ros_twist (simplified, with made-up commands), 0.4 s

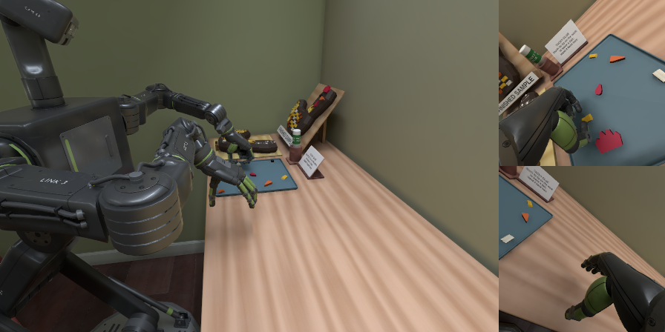R 400 71 87, -1 0 -100, 98 20 -1, 88, tips 15 -5 124, 21 98 125, 4 98 126, -12 99 122, -28 99 105. L 360 439 29, -12 -2 -99, -96 -23 13, 9, tips 18 -30 106, 18 -64 108, 6 -43 74, -10 -40 66, -22 -39 59. Base. Camera 538 -524 461, -13 90 -41, 99 13 -4

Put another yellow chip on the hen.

right_twist: {linear: {x: 0.000, y: 0.000, z: 0.000}, angular: {x: 0.00, y: 0.00, z: 0.00}}
right_gripper: {position: 0.088}
right_thumb: {thumb_x: 0.000, thumb_y: 0.000, thumb_z: 0.000}
right_index: {index_x: 0.000, index_y: 0.000, index_z: 0.000}
right_middle: {middle_x: 0.000, middle_y: 0.000, middle_z: 0.000}
right_ring: {ring_x: 0.000, ring_y: 0.000, ring_z: 0.000}
right_little: {little_x: 0.000, little_y: 0.000, little_z: 0.000}
left_twist: {linear: {x: -0.002, y: 0.001, z: -0.060}, angular: {x: 0.00, y: 0.00, z: -0.04}}
left_gripper: {position: 0.009}
left_thumb: {thumb_x: 0.000, thumb_y: 0.000, thumb_z: 0.000}
left_index: {index_x: 0.000, index_y: 0.000, index_z: 0.000}
left_middle: {middle_x: 0.000, middle_y: 0.000, middle_z: 0.000}
left_ring: {ring_x: 0.000, ring_y: 0.000, ring_z: 0.000}
left_little: {little_x: 0.000, little_y: 0.000, little_z: 0.000}
cmd_vel: {linear: {x: 0.000, y: 0.000}, angular: {z: 0.000}}
